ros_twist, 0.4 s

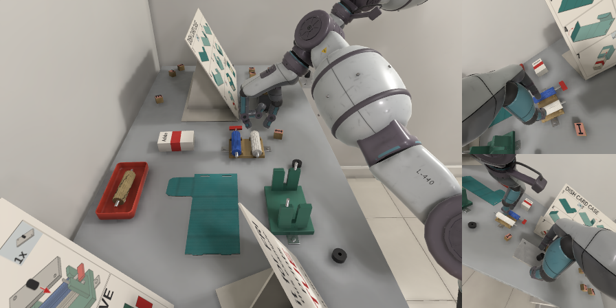R 722 -243 152, 0 0 -100, 93 36 0, 32, tips 22 22 153, 22 92 154, 9 56 78. L 809 -22 94, 0 0 -100, -91 -41 0, 14, tips 22 -34 153, 23 -82 155, 8 -54 93. Camera 652 580 482, 28 -73 -63, -93 -36 -1

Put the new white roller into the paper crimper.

right_twist: {linear: {x: 0.000, y: 0.000, z: 0.000}, angular: {x: 0.00, y: 0.00, z: 0.00}}
right_gripper: {position: 0.017}
right_thumb: {thumb_x: 0.000, thumb_y: 0.000, thumb_z: 0.000}
right_index: {index_x: 0.000, index_y: 0.000, index_z: 0.000}
right_middle: {middle_x: 0.000, middle_y: 0.000, middle_z: 0.000}
left_twist: {linear: {x: -0.001, y: -0.001, z: -0.030}, angular: {x: -0.01, y: 0.00, z: 0.02}}
left_gripper: {position: 0.014}
left_thumb: {thumb_x: 0.000, thumb_y: 0.000, thumb_z: 0.000}
left_index: {index_x: 0.000, index_y: 0.000, index_z: 0.000}
left_middle: {middle_x: 0.000, middle_y: 0.000, middle_z: 0.000}
